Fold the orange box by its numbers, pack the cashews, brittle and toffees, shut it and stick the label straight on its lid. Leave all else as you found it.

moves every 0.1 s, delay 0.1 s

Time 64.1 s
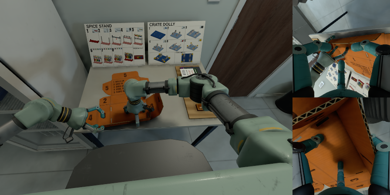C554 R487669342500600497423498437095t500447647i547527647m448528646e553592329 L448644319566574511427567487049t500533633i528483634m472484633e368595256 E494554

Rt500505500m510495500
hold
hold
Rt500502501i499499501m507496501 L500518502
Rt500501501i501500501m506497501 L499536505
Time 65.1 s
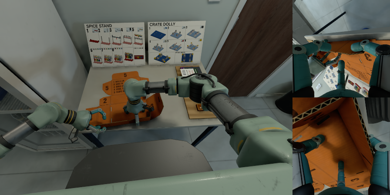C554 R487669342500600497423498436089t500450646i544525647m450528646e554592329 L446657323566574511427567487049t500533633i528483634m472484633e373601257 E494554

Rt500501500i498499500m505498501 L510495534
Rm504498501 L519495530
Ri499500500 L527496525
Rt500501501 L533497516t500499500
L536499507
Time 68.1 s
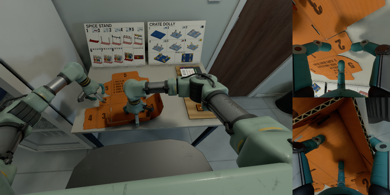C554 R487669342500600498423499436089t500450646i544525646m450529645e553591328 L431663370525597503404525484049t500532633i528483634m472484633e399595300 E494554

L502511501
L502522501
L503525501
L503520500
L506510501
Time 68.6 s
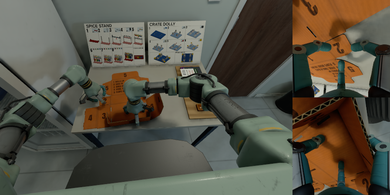C554 R487669342500600498423499436089t500450646i544525646m450529645e553592328 L432669370524597503404525484049t500532633i528483634m472484633e402597301 E494554

L509503501
L509494501501500497500
L507486501502500493500t500501501
L507478501502500489500t500499500
L509472501503500486500t500497499
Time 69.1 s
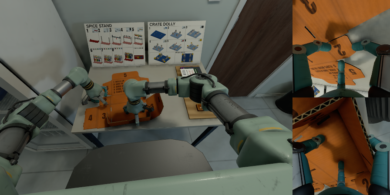C554 R487669342500600498423499436089t500450646i544525646m450529645e553592328 L434670370527596504405527484051t500535634i528483634m472484633e403598301 E494554

L516468502503500482500
L524466504504500478500t500494498
L533472505504500475500t500492498
L541481506504500475500t500491498
L545496506503501479500
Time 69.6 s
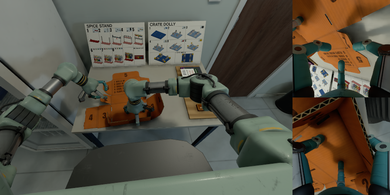C554 R488669342500600498423499437090t500449646i544525646m450528645e554592329 L439657372550586509415550486050t500534632i528483634m472484633e398597298 E494554

L544509506502501486500t500502504
L541517506501500493500t500505505
L536517506500500500500t500503503
L531522504499500507500t500503502
L525525503498500513500t500503501
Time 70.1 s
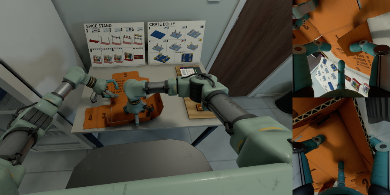C554 R487669342500600498423499437089t500450646i544526646m450529645e553591328 L457659374565575511426566488048t500530634i528483634m472484633e406603299 E494554

L518522503498500514500
L510513501498499510500
L501495499500500497500t500501500
L493478498502500485500
L483464496503500484500
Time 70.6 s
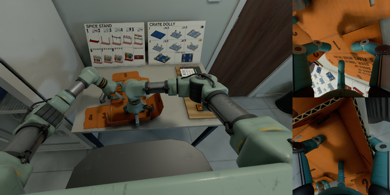C554 R487669342500600498423499437090t500450646i544526646m450528645e553592329 L463665376553584509417554486049t500533634i528483634m472484633e413603304 E494554

L474457494502500492500
L466460489500500502500
L460467486498500508500
L457480481498500511500
L457493476497500513500t500499500
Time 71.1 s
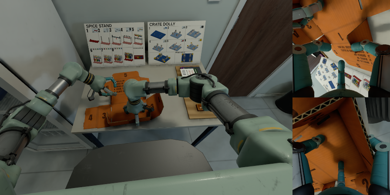C554 R487669342500600498423499437090t500450646i544526646m450528645e553592328 L452650372560579511422561487050t500533634i528483634m472484633e400599298 E494554

L457503470497500514500
L458507465497500514500
L460510463497501514500
L463512463498501513500
L466517463498500513500
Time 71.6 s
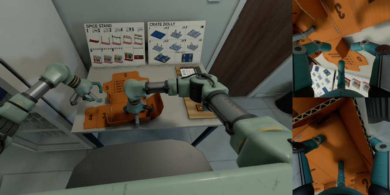C554 R487669342500600498423499437090t500450646i544526646m450528645e553592328 L433651360544590508412544485049t500532634i528483634m472484633e386594288 E494554

L469521463498500512500
L471525463497500511500
L475527464497500510500
L483520475498500507500
L492510487
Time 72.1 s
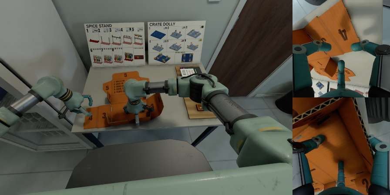C554 R487669342500600498423499437090t500450646i544526646m450528645e554592329 L419660344527596505405528484049t500532634i528483634m472484633e377594277 E494554

hold
L500500499500500501500
hold
L501499500
hold
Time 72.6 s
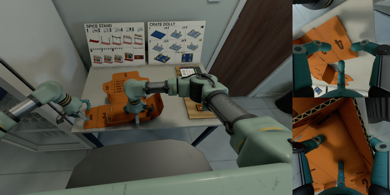C554 R487669342500600498423499437090t500450646i544526646m450528645e554592329 L416663340524597504404524484049t500532634i528483634m472484633e376594274 E494554

L502505501
L503517501
L503524501500501500500
L503523501
L504515501
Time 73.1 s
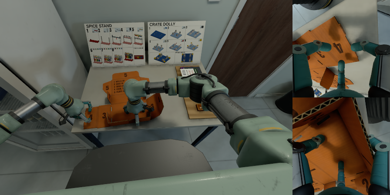C554 R487669342500600498423499437090t500450646i544526646m450528645e554592329 L417669341524597504404524484049t500532634i528483634m472484633e377597274 E494554

L507507501
L509498501500500498500
L509489501501500495500t500501500
L508481501501500491500
L508473501502500487500
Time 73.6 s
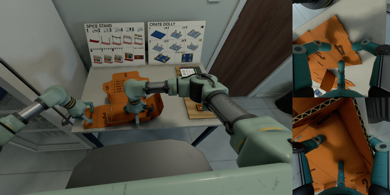C554 R487669342500600498423499437090t500450646i544526646m450528645e554592329 L419669341527596504405527485051t500535634i528483634m472484633e379598275 E494554

L510471502502500485500
L514473502503500485500t500495498
L518477503503500486500t500493498
L520479503502500486500t500491498
L521482503502500487500t500492498
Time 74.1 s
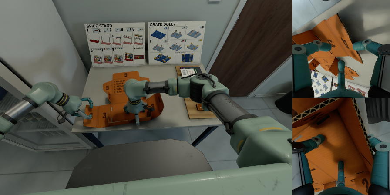C554 R488669342500600498423499437090t500449646i544525646m450528645e554592329 L423659342544590508412545485052t500536633i528483634m472484633e376595272 E494554

L524487504502501486500t500493499
L525491504502501486500t500496500
L525493504502500486500
L518498503t500499501
L511509501500500499500t500500501
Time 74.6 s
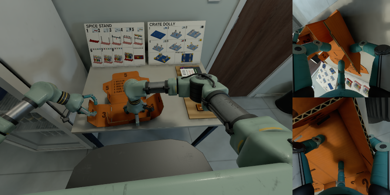C554 R487669342500600498423499437090t500450646i544525646m450528645e554592329 L431654343560579510422561487047t500529632i528483634m472484633e376597271 E494554

L508507500499500504500t500501501
L512491501t500501501
L521475504500500502500
L530469505t500500501
L537472506
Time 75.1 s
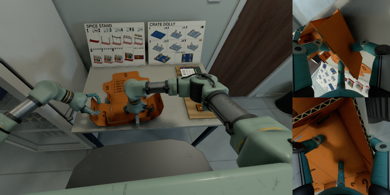C554 R488669342500600498423499437090t500450646i544525646m450528645e554592329 L437651344558581510420559487049t500532633i528483634m472484633e377598273 E494554

L542477507
L544483507
L545490507
L543494507
L542497507t500501500
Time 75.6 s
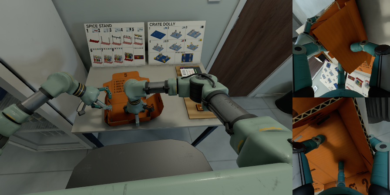C554 R487669342500600498423499437090t500450646i544525646m450528645e554592329 L454644347558581509420559487049t500532634i528483634m472484633e382597281 E494554

L537500506
L532502505t500499499
L520500503t500495500
L504494500500500500500t500494500m501501499
L485486498500500502500
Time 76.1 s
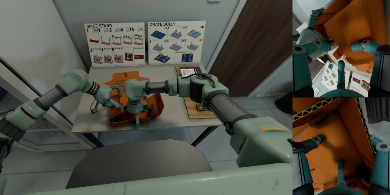C554 R487669342500600498423499436091t500449646i545526646m450528645e554592329 L466644349558581509420558487050t500533633i528483634m471484634e389599288 E494554

L475478496500500504500
L472473495499500506500t500499501
L470467495498500510500t500500502
L476471496498500510500
L485481498t500501501
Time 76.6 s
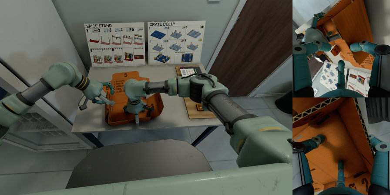C554 R487669342500600498423499437090t500449646i544526646m450528645e554592329 L455634347550586509415551486049t500531635i528483634m472484633e383591287 E494554

Lt500501499
hold
hold
L501499500500500501500t500500499
hold
hold
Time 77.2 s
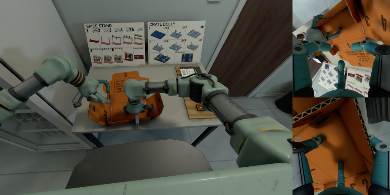C554 R487669342500600498423499437090t500449646i544526646m450528645e553592329 L452630347547588508413547486049t500532634i528483634m472484633e380586288 E494554

R503510497491499498500 L494500508492485505500
R503508498486499497500 L486501516485470509500
R503507499482500497500 L481501524480459511500
R503507499481500497500 L483503526480455511500
R503508498485499497500 L486504526482454510500
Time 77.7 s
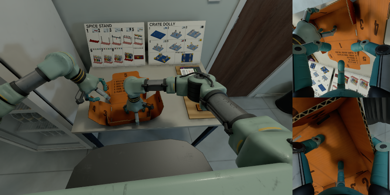C554 R487668343501599489423494437090t500449646i544526646m450528645e551591329 L448631351537593507417536457049t500532633i528483634m472484633e382582293 E494554

L491506526484453508500
L494509526486451506500
L497513527488451505500
L498518527489450505500
L500523528489450504500
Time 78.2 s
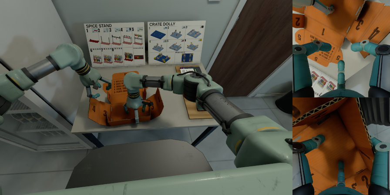C554 R487667343503598479422489438090t500450646i544526646m450528645e548590329 L443635362523597504465512407049t500532633i528483634m472484633e389575302 E494554

L502527528490449504500
L504528526491452504500
L504520518494466503500
hold
L501502502499494501500
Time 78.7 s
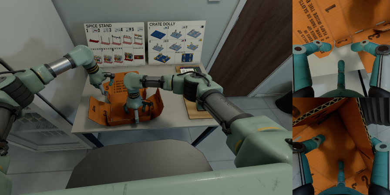C554 R487667343503598479422489438090t500450646i544526646m450528645e548590328 L443646373514599502533497406049t500532633i528483634m472484633e402577310 E494554

hold
hold
hold
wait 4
Ri485491500
hold
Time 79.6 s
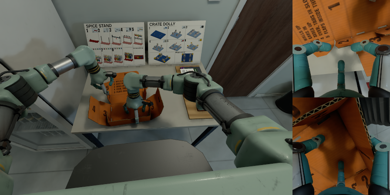C554 R487667343503598479422489438090t500450646i544526646m450528645e548590328 L444646374514599502538497407049t500532633i528483634m472484633e403577311 E494554

hold
hold
hold
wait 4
Lt500523509i492505504m508505504
Lt500520510
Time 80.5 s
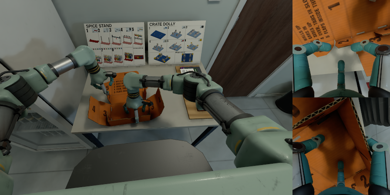C554 R487667342503598479423489437086t500449646i539523647m450527645e547590328 L444646374514599502538497407049t500532633i528483634m472484633e403577311 E494554

Lt500529505i492505503m508505503
Lt500537497i497502504m503502504
Lt500536494i501500504m500500504
Lt500526494i503498505m497498505
Lt500516495i504497505m496497505
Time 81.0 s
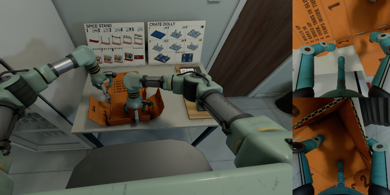C554 R487667342503598479423489437086t500449646i539523648m450527645e547590328 L444646374514599502538497407071t500582640i521488641m479488640e403577311 E494554

Lt500513495i505497505m495497505
Lt500512495m496497504
Lt500511494
Lt500510493
hold
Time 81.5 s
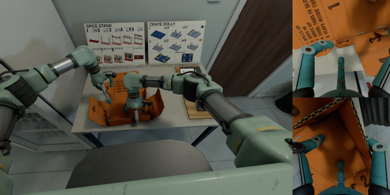C554 R487667342503598479423489437086t500449646i539523648m450527645e547590328 L444646374514599502538497407096t500605631i527484647m473484647e403577311 E494554

hold
L499509499
L498518498
L498524498
L499523499
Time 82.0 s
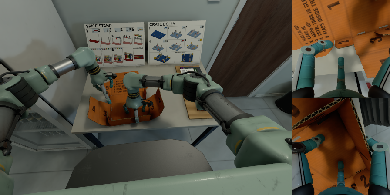C554 R487667342503598479423489437086t500449646i539523648m450527645e547590328 L443649373514599502538497407101t500612626i528484647m472484647e403578311 E494554

L501521499
L501518499
L501511499
hold
L500501500
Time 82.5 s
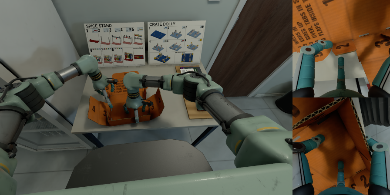C554 R487667342503598478423489437086t500449646i539523648m450527645e547590328 L443658373514599502538497407101t500612626i527484647m472484647e405583310 E494554

hold
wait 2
Li492505502m509505502
Li485509496m515509496
Li484509494m517510494
Li483510492m517510492
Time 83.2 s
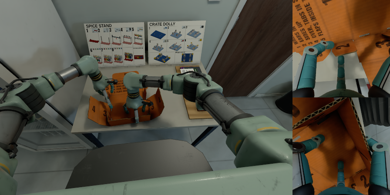C554 R487667342503598479423489437086t500449646i539523648m450527645e547590328 L443658373514599502538497407091t500612626i521488647m479488648e405584310 E494554

Li486508494m514509494
Li487507495m513508494
Li487507494m513508493
Li486505493m514507491
hold
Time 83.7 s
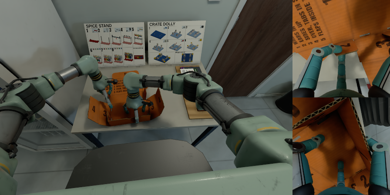C554 R487667342503598478423489437086t500449646i539523648m450527645e547590328 L443658373514599502538497407068t500612626i507499642m493498642e405583310 E494554

Li486502493m514504492
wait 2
L503497492
L505494486
L506492481
L506493479
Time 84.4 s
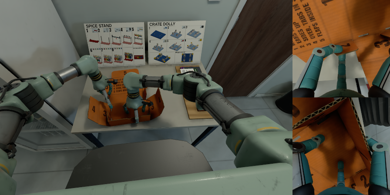C554 R487667342503598478423489437086t500449646i539523648m450527645e547590328 L443657372513599503538497407068t500612626i507499642m493498642e404583309 E494554

R504511495497500499500 L505495477498500499500
L506496476497501499500
L506499476496501499500
L506502476495500499500
L505505476494500499500
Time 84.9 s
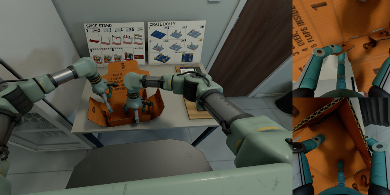C554 R487667342503598478423489437086t500449646i540522648m451528645e548590328 L445654364514599501537496407068t500612626i508498643m494496643e398582306 E494554

L505507476493500499500
L506510477492500499500
L505512478492500499500
L505514480492500498500
L504515481494500499500
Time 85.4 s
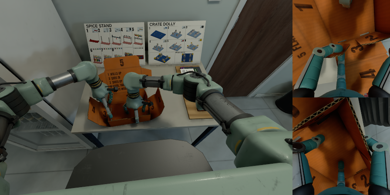C554 R487667342503598478423489437086t500449646i540522648m451528645e548590328 L446657355515599493538487408068t500612626i508500643m494497642e396582305 E494554

L504514483
L504513484500500500500
L503510488506500501500
L502506492512500502500
L502504494516501502500
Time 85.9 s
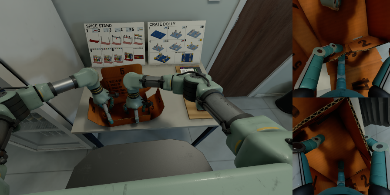C554 R487667342503598478423489437086t500449646i540522648m451528645e548590328 L447662349515598490538485409068t500612626i508501643m495497642e395585302 E494554

L502503495516501502500
L502502497512500501500
L502501498506500501500
hold
Lt500498501
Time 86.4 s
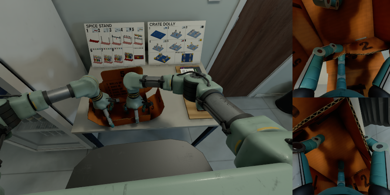C554 R487667342503598478423489437086t500449646i540522648m451528645e548590329 L448663348513599509537504407068t500612626i508501643m494497642e390587297 E494554

Lt500498502
Lt500498502
R504503494t500501501i495497500m502499501
R504490491t500500499i501500500m500500501 Lt500498502
R503473491503500500500t500498500i502501500m499501500
